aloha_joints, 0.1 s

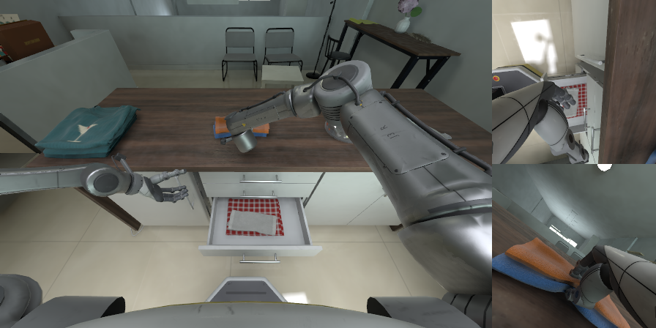R joints 95 19 -109 74 -160 61 -61, 806 24 877, 58 0 -81, 81 1 58, 11, tips 16 36 134, 25 62 136, 7 63 136, -11 59 132. L joints 54 89 -88 120 -81 18 -31, 490 239 875, 52 -82 -23, 12 -20 97, 89, tips 10 2 134, 25 -103 135, 6 -103 135, -12 -104 132. Torso joints 683. Base. Head 0 49. Camera 133 3 1379, 66 0 -75, 0 -100 0
[0.947, 1.557, -1.534, 2.089, -1.409, 0.310, -0.548, 0.86, 0.010, 0.002, 0.134, 0.025, -0.103, 0.135, 0.006, -0.103, 0.135, -0.012, -0.104, 0.132, 1.654, 0.337, -1.910, 1.299, -2.796, 1.069, -1.070, 0.10, 0.016, 0.036, 0.134, 0.025, 0.062, 0.136, 0.007, 0.063, 0.136, -0.011, 0.059, 0.132, 0.683, 0.000, 0.000, 0.000, 0.001, 0.849]

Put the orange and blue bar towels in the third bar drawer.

[0.948, 1.556, -1.534, 2.088, -1.408, 0.310, -0.549, 0.86, 0.010, 0.002, 0.134, 0.025, -0.104, 0.135, 0.006, -0.104, 0.135, -0.012, -0.104, 0.132, 1.651, 0.336, -1.910, 1.295, -2.794, 1.067, -1.071, 0.00, 0.021, 0.073, 0.117, 0.021, 0.039, 0.125, 0.006, 0.051, 0.130, -0.011, 0.052, 0.129, 0.683, 0.000, 0.000, 0.000, 0.002, 0.849]
